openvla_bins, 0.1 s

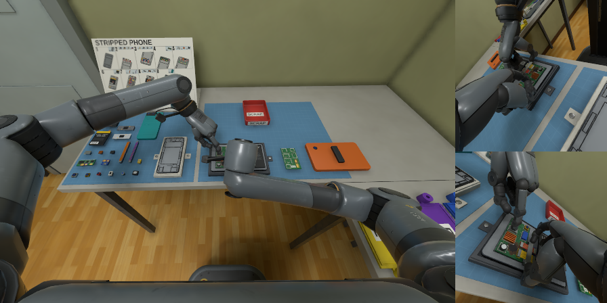R 28 37 626, 0 59 81, 13 -80 59, 27, tips 17 17 108, 27 77 110, 6 44 65, -13 41 58. L -84 -27 658, -3 61 79, -92 -32 21, 0, tips 35 -77 95, 30 -110 121, 6 -40 65, -13 -38 59. Base. Head 0 52. Camera 1338, 0 -62 -78

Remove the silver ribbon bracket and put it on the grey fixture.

128 127 126 128 128 128 33 128 128 128 128 128 128 128 128 128 128 128 128 128 128 128 128 128 128 0 128 128 128 128 128 128 128 128 128 128 128 128 128 128 128 128 128
